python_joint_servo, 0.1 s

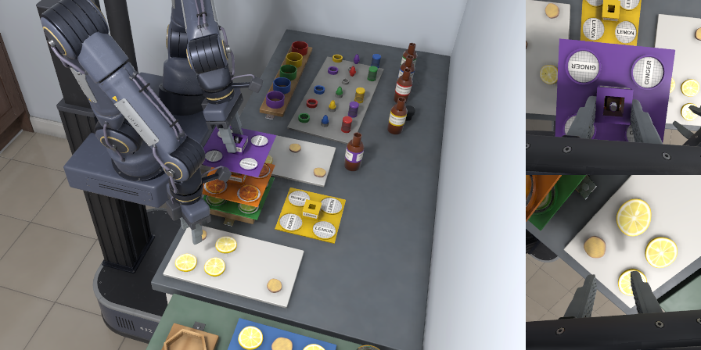R joints 0 3 -28 130 -25 41 -60, 278 -351 923, -1 1 -100, 77 -63 -1, 42. L joints -72 41 -12 87 -15 64 67, 324 -173 1059, 25 -1 -97, 0 -100 1, 40. Torso joints 517. Camera 642 -1069 1876, -19 69 -70, 96 28 2
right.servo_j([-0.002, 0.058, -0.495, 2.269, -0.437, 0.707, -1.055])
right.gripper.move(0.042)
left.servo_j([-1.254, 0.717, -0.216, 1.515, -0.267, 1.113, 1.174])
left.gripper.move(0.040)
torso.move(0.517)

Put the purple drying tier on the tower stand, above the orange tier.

left.servo_j([-1.252, 0.725, -0.217, 1.538, -0.270, 1.081, 1.181])
left.gripper.move(0.030)
